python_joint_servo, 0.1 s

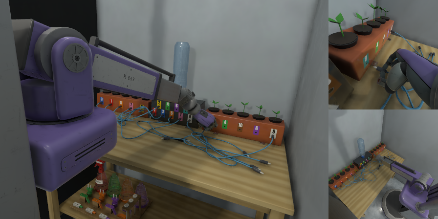R joints 12 72 148 -43 -47 111, 738 -236 34, 46 2 -89, -1 -100 -3, 0, tips 18 36 105, 19 57 104, 7 32 69, -8 28 63, -17 31 55. Torso joints 705. Base. Camera -304 -407 444, 89 35 -30, 38 -92 5
arm.servo_j([0.217, 1.253, 0.148, -0.745, -0.822, 1.934])
arm.gripper.move(0.000)
arm.move_thumb(0.018, 0.036, 0.105)
arm.move_index(0.019, 0.057, 0.104)
arm.move_middle(0.007, 0.032, 0.069)
arm.move_ring(-0.008, 0.028, 0.063)
arm.move_little(-0.017, 0.031, 0.055)
torso.move(0.705)
base.move(0.000, 0.000, 0.000)

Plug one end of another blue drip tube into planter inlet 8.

arm.servo_j([0.223, 1.248, 0.151, -0.753, -0.758, 1.950])
arm.move_thumb(0.019, 0.048, 0.097)
arm.move_index(0.022, 0.044, 0.096)
arm.move_middle(0.007, 0.033, 0.070)
arm.move_ring(-0.008, 0.029, 0.063)
arm.move_little(-0.016, 0.031, 0.056)
